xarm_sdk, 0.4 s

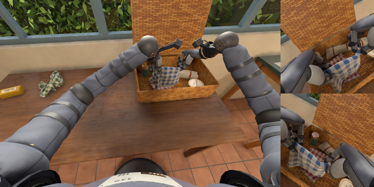R 594 -216 219, -7 28 -96, 97 24 0, 4, tips 8 42 123, 21 49 125, 4 72 124, -12 55 121, -28 89 109. L 582 -102 219, -1 -29 -96, -100 3 0, 0, tips 17 -35 125, 25 -50 126, 4 -50 126, -12 -48 122, -27 -49 109. Base. Head 0 52. Camera 126 0 594, 62 0 -79, 0 -100 0
right.set_servo_cartesian([593.9, -216.3, 218.8, -180.0, -16.6, 104.1])
right.set_gripper_position(35)
right.move_thumb(8.4, 41.6, 122.7)
right.move_index(20.8, 49.0, 125.2)
right.move_middle(3.9, 72.2, 124.3)
right.move_ring(-12.2, 54.7, 121.2)
right.move_little(-28.0, 88.9, 109.3)
left.set_servo_cartesian([582.1, -101.9, 218.8, 179.9, -16.9, -91.7])
left.set_gripper_position(3)
left.move_thumb(16.6, -34.7, 125.1)
left.move_index(24.7, -49.7, 125.5)
left.move_middle(4.4, -50.3, 126.1)
left.move_ring(-12.4, -48.4, 122.4)
left.move_little(-27.5, -48.7, 109.4)
base.move(0.0, 0.0, 0.0)
head.move(0.1, 52.0)

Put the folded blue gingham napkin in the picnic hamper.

right.set_servo_cartesian([587.9, -216.9, 206.5, -176.7, -16.8, 103.4])
right.set_gripper_position(0)
right.move_thumb(15.9, 48.1, 120.7)
right.move_index(19.9, 41.0, 121.9)
right.move_middle(4.0, 72.3, 124.4)
right.move_ring(-12.3, 54.7, 121.3)
right.move_little(-27.9, 90.4, 108.5)
left.set_servo_cartesian([574.7, -102.9, 206.3, 177.2, -17.0, -90.4])
left.set_gripper_position(0)
left.move_thumb(17.4, -59.5, 115.7)
left.move_index(19.2, -35.3, 119.6)
left.move_middle(4.8, -43.1, 122.4)
left.move_ring(-12.2, -47.7, 121.8)
left.move_little(-27.0, -49.3, 109.4)
